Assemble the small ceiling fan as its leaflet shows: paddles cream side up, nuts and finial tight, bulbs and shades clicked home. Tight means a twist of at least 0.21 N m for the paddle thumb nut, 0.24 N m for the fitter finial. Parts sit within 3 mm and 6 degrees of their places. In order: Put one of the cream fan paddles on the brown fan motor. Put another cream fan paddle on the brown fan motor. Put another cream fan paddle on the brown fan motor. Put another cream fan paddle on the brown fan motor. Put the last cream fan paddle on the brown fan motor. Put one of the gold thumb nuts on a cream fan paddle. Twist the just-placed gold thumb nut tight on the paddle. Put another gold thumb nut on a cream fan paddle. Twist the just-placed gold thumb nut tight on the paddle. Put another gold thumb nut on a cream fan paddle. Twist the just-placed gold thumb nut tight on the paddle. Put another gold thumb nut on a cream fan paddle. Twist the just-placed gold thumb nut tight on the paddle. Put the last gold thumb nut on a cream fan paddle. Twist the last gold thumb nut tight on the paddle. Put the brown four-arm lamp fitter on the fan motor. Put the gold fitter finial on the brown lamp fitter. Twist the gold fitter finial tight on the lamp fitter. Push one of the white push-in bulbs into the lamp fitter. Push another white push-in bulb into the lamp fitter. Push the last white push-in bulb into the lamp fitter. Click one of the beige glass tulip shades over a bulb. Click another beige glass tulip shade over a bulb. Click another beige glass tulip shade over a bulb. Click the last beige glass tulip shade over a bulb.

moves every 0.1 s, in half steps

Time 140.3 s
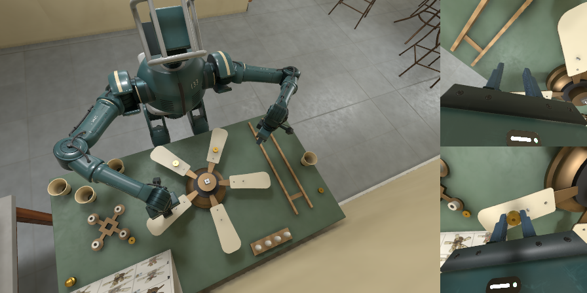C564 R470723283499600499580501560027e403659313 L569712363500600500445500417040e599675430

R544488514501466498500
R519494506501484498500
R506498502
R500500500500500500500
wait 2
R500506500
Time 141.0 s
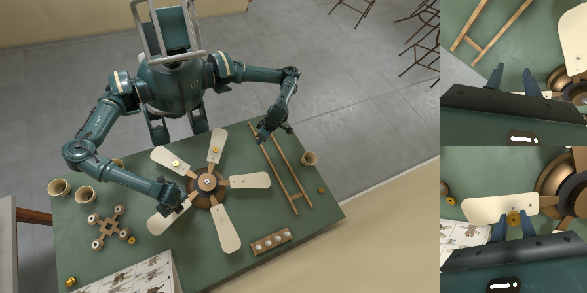C564 R476721285499600500569501572027e408659313 L569712363500600500445500417040e599675430

R500516500
R498530499500498500500
R498540499
R500540500
R500534500
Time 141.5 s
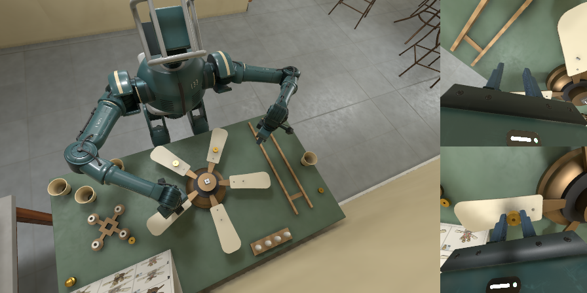C564 R476729284499600500569501573027e408662312 L569712363500600500445500417040e599675430

R500522500
R500512500
R500504500
hold
hold
R500504500500548500500
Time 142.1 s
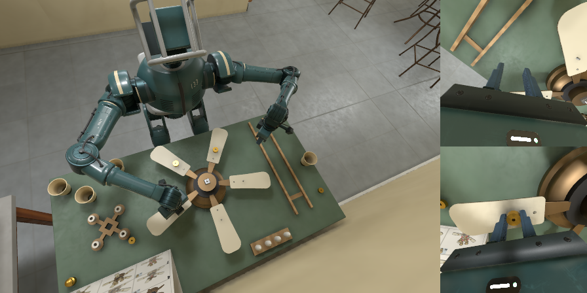C564 R476731284500600499569501573027e408664312 L569712363500600500445500417040e599675430

R500504500500594500500e504490502
R500504500500616500500
R500504500500620500500
R500504500500620500500
R500504500500618500500e506486502
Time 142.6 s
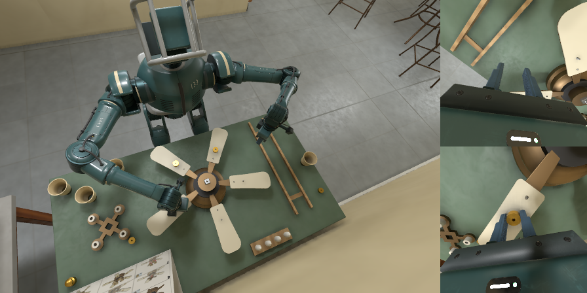C564 R476731284500600499599500486027e409662312 L569712363500600500445500417040e599675430

R500504500500620500500
R500504500500618500500
R500504500500618500500
R500504500500620500500e507484503
R500504500500620500500
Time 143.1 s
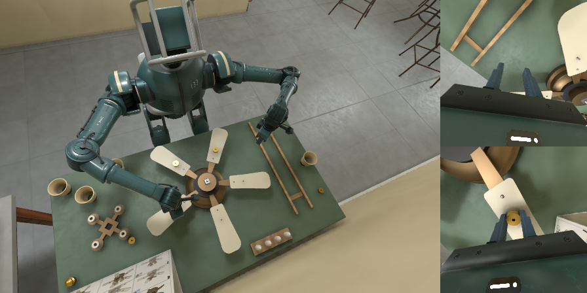C564 R476731284500600499535499406027e410658313 L569712363500600500445500417040e599675430

R500504500500618500500
R500504500500618500500
R500504500500620500500
R500504500502620501500e511482505
R500504500502618501500
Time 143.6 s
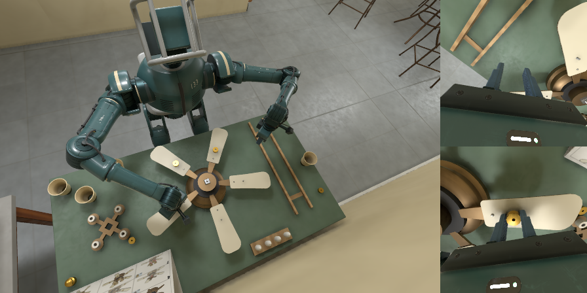C564 R476732284500600499435499424027e411654314 L569712363500600500445500417040e599675430

R500504500500618500500
R500504500500618500500e502498501
R500504500500620500500
R500502500500618500500e502498501
R500502500500618500500e499506497
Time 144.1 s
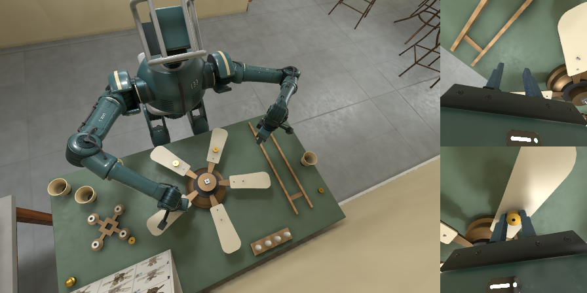C564 R476732284500600499402500520027e413652314 L569712363500600500445500417040e599675430

R500502500500618500500
R500502500500618500500e500500500
R500502500500618500500
R500502500500618500500
R500502500500608500500
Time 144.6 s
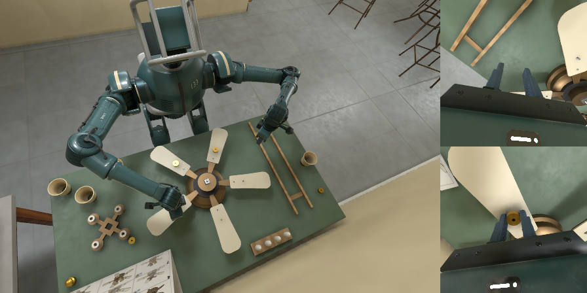C564 R476732284500600499470501595027e413651315 L569712363500600500445500417040e599675430

R500502500500572500500
hold
R500502500500504500500
hold
R500502500500500500510
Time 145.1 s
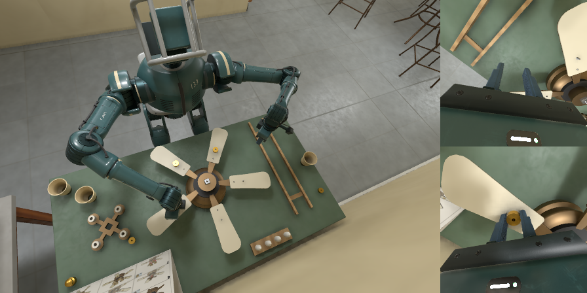C564 R476732284500600499502501600027e414650315 L569712363500600500445500417040e599675430

hold
hold
hold
R500500500500492500500
R500500500500452500500
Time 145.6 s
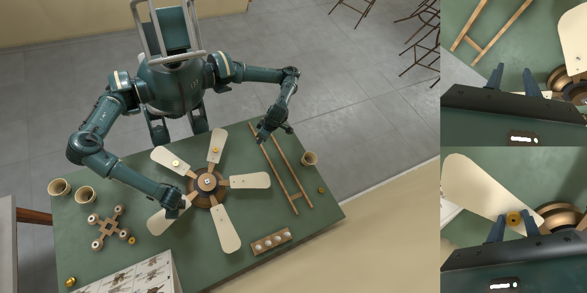C564 R476732284499600499496501600037e414650315 L569712363500600500445500417040e599675430

R500500500500410500500
R500500500500388500500
R500500500500384500500
R500498500500384500500
R500500500500384500500
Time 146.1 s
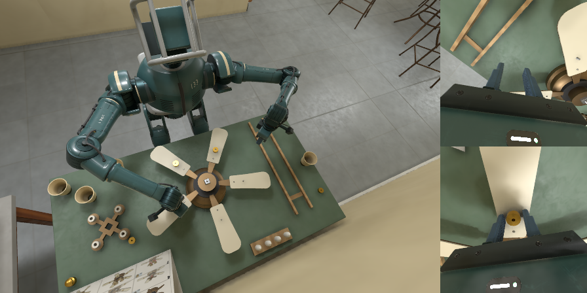C564 R476732284499600499413500550037e411655314 L569712363500600500445500417040e599675430

R500500500500384500500
R500500500500384500500
R500500500500382500500e494510498
R500500500500382500500
R500500500500384500500
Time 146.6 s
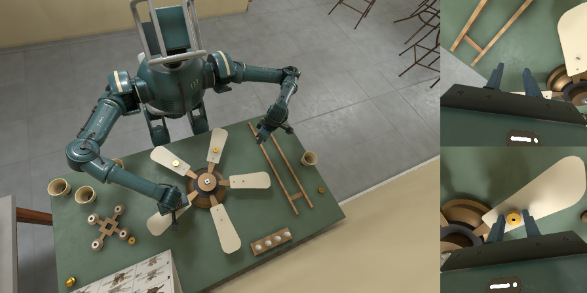C564 R476732284499600499414499449037e410659313 L569712363500600500445500417040e599675430

R500500500500384500500
R500500500500384500500
R500498500500382500500e496510498
R500500500500384500500
R500500500500384500500
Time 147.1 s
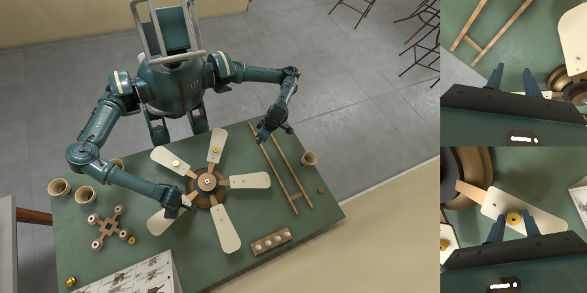C564 R476732284500600499501499400037e408662312 L569712363500600500445500417040e599675430

R500500500500384500500e498506499
R500498500500382500500
R500500500500384500500
R500500500502386501500
R500500500502384501500e501508498
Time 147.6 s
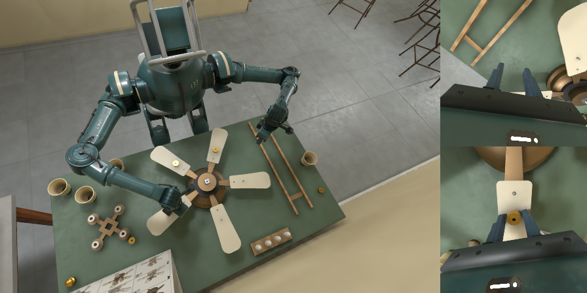C564 R476731284499600499588500452037e408665312 L569712363500600500445500417040e599675430

R500500500500384500500
R500500500500384500500
R500500500500392500500
R500500500500432500500
R500500500500474500500
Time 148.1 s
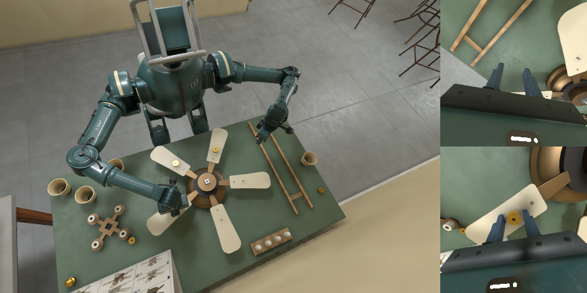C564 R476731284499600499595501532037e407667311 L569712363500600500445500417040e599675430

hold
hold
R502500501500500500463
hold
R500500500
hold
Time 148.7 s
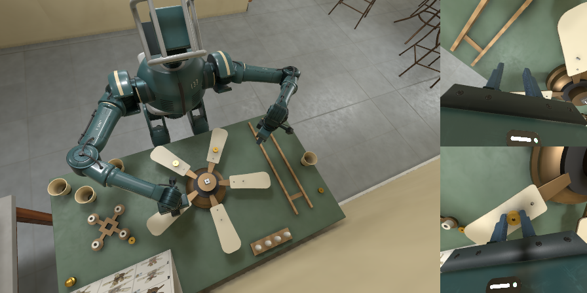C564 R476731284499600499594501533026e407667311 L569712363500600500445500417040e599675430

hold
hold
R500500500500508500500e502492501
R500500500500548500500e502492501
R500500500500592500500
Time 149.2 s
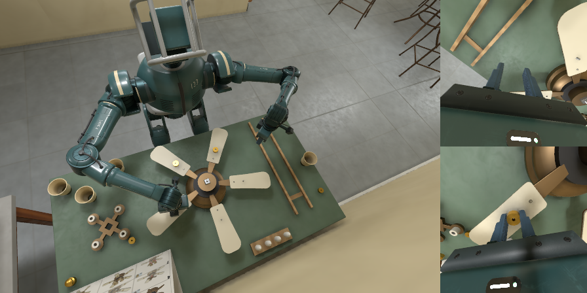C564 R476731284499600499599501511025e408666311 L569712363500600500445500417040e599675430

R500500500500614500500
R500500500500616500500e501488503
R500500500500618500500
R500500500500618500500
R500500500500618500500
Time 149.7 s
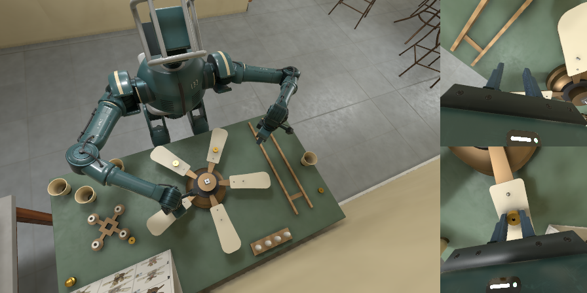C564 R476731284500600499558500419025e408664312 L569712363500600500445500417040e599676430

R500500500500618500500
R500500500500618500500e504486502
R500500500500620500500
R500500500500618500500
R500500500500618500500
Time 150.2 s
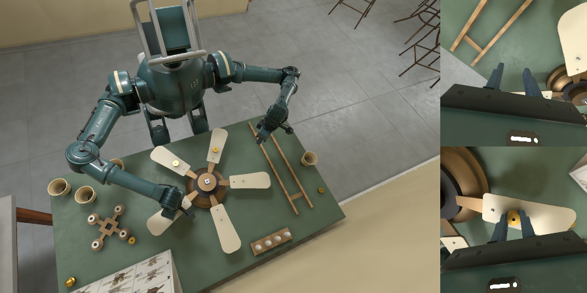C564 R476731284500600499457499410025e409661312 L569712363500600500445500417040e599675430

R500500500500618500500e506486502
R500500500500618500500
R500500500500618500500
R499500502500618500500
R499500502500618500500e507484503
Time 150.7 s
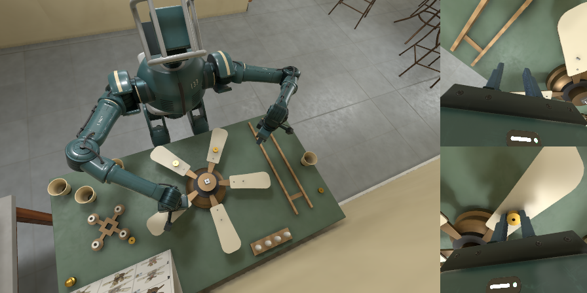C564 R476731284500600499400500495025e409658313 L569712363500600500445500417040e599675430

R500500500502618501500
R500500500502618501500
R500500500500618500500
R500500500500618500500e510478507
R500500500500618500500
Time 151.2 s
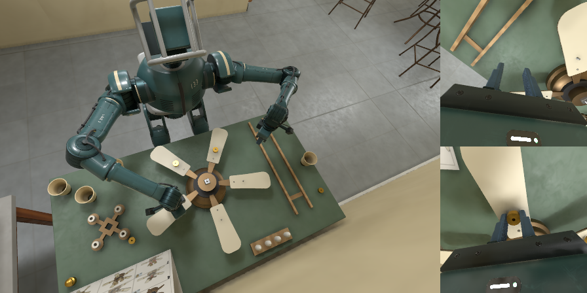C564 R476732284500600499447501585025e411654314 L569712363500600500445500417040e599675430

R500500500500620500500
R500500500500610500500
R500500500500570500500
R500500500500528500500
hold
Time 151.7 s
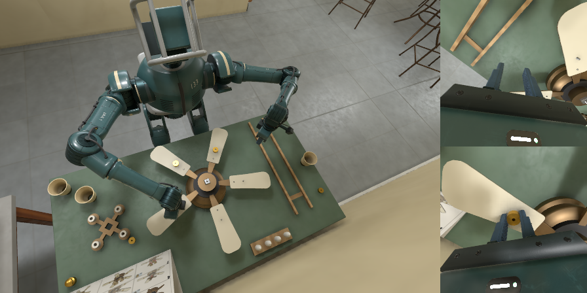C564 R476732284500600499509501600025e413650315 L569712363500600500445500417040e599675430

hold
R500500500500500500512
hold
hold
hold
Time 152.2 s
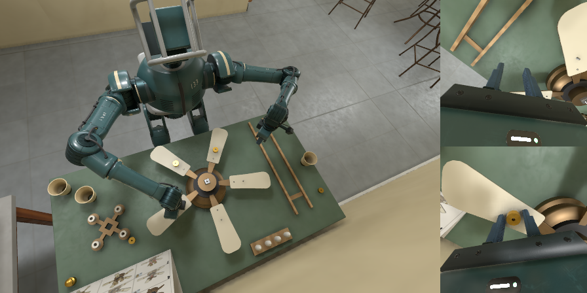C564 R476732284500600499509501600037e413650315 L569712363500600500445500417040e599675430

R500500500500492500500
R500500500500452500500
R500500500500408500500
R500502500500386500500
R500502500500382500500
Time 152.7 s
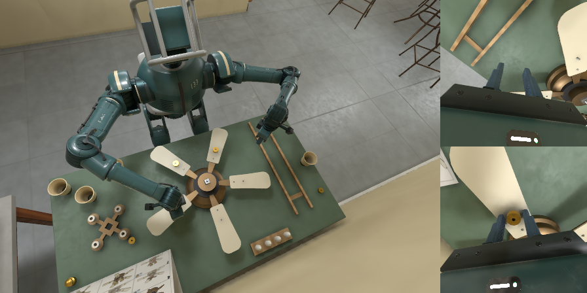C564 R476732284500600499446501584037e412653314 L569712363500600500445500417040e599675430

R500500500500382500500
R500500500500382500500e494510498
R500500500500382500500
R500500500500382500500
R500500500500382500500
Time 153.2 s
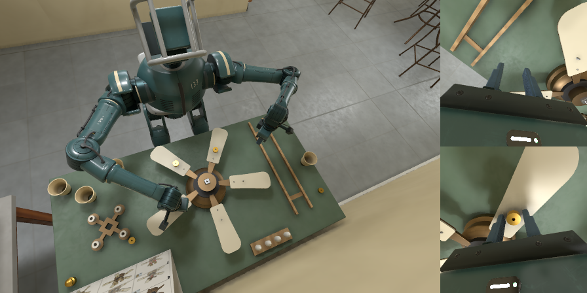C564 R476732284500600499400500494037e410657313 L569712363500600500445500417040e599675430

R500500500500382500500
R500500500500382500500
R500500500500382500500e496508498
R500500500500382500500
R500500500500382500500
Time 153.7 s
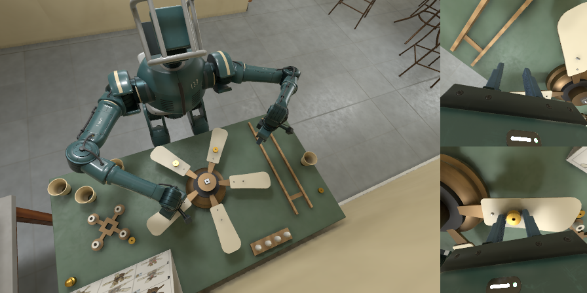C564 R476732284499600499458499409037e409661312 L569712363500600500445500417040e599675430

R500500500500382500500
R500500500500382500500e498506499
R500500500500382500500
R500500500500380500500
R500500500500382500500
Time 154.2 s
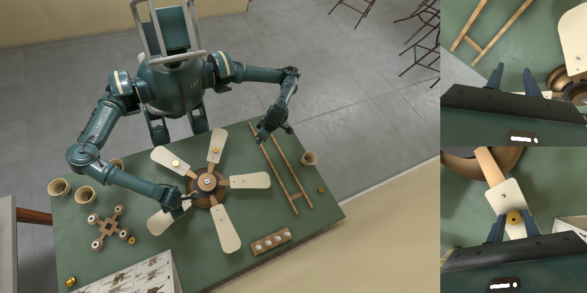C564 R476732284499600499560499420037e408663312 L569712363500600500445500417040e599675430

R500500500500382500500
R500500500500382500500e498506499
R500500500502388501463
R500500500500430500500
R502500501500474500500
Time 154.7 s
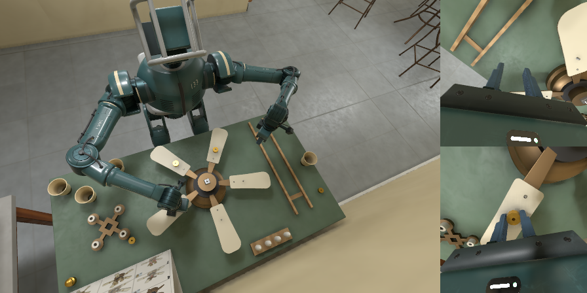C564 R476731284500600499600500491026e407665311 L569712363500600500445500417040e599675430

R500502500
R500502500500508500500
R500502500500548500500
R500502500500590500500
R500502500500612500500e504488502
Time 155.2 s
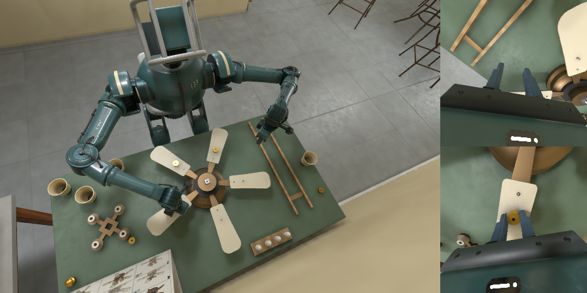C564 R476731284500600499587500451025e408665311 L569712363500600500445500417040e599675430

R500502500500616500500
R500502500500618500500
R500502500500618500500
R500502500500618500500e504490502
R500502500500618500500
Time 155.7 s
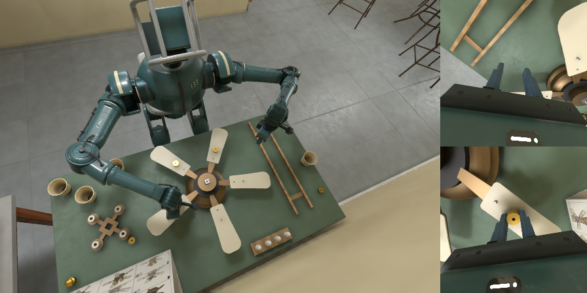C564 R476732284499600499499499400025e408663312 L569712363500600500445500417040e599675430

R500502500500620500500
R500502500500618500500e506486502
R500502500500618500500
R500502500500618500500
R500502500500618500500
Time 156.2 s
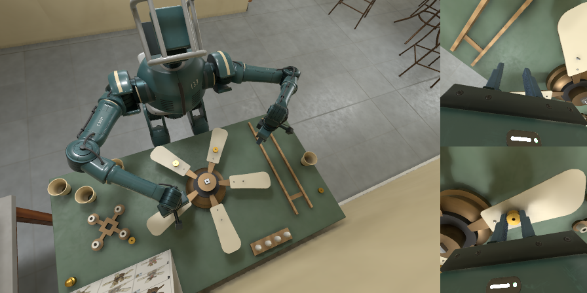C564 R476732284499600499412499453025e409659312 L569712363500600500445500417040e599675430

R500502500500618500500
R500502500500618500500e505484504
R500502500500618500500
R500502500500618500500
R500502500500618500500
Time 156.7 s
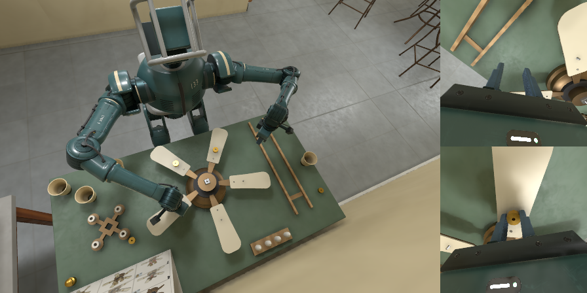C564 R476732284500600499416500554025e411656313 L569712363500600500445500417040e599675430

R500502500500618500500
R500502500500620500500
R500502500500618500500e510478507
R500502500500610500500
R500502500500570500500
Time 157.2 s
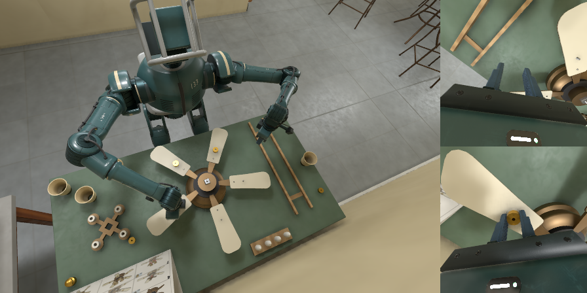C564 R476732284500600499502501600025e413651315 L569712363500600500445500417040e599675430

R500502500500528500500
hold
hold
R500502500500498500512
hold
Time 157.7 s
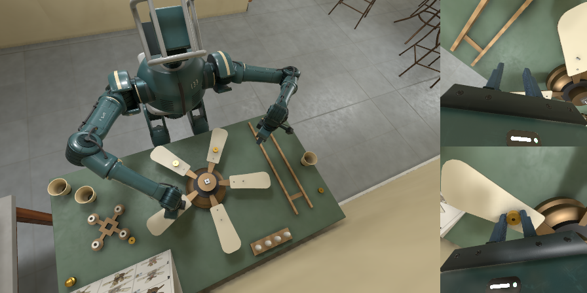C564 R476732284500600499508501600033e413651315 L569712363500600500445500417040e599675430

hold
hold
R500500500500492500500
R500500500500452500500
R500500500500408500500
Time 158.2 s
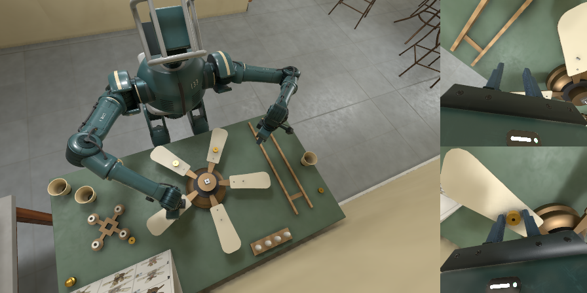C564 R476732284500600499484501599037e413652314 L569712363500600500445500417040e599675430

R500500500500386500500
R500500500500384500500
R500500500500382500500
R500500500500380500500e494510498
R500500500500382500500
